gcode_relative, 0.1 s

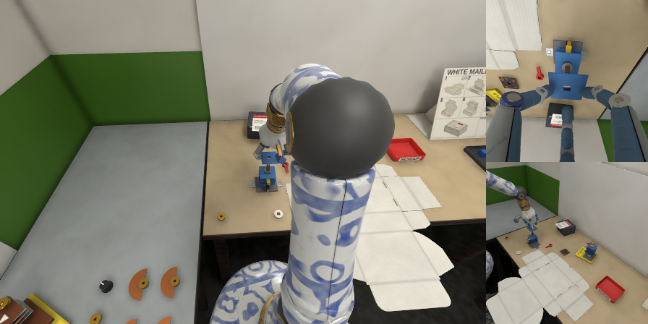R 515 -90 163, 29 -3 -96, 58 80 15, 41, tips 0 -31 147, 25 20 146, -19 11 144. Base. Head -15 47. Camera 17 131 691, 66 -17 -73, -26 -97 0

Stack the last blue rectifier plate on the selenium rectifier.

G91 G1 X0.0 Y-0.4 Z-2.2 A0.0 B0.0 C0.0 S25.9
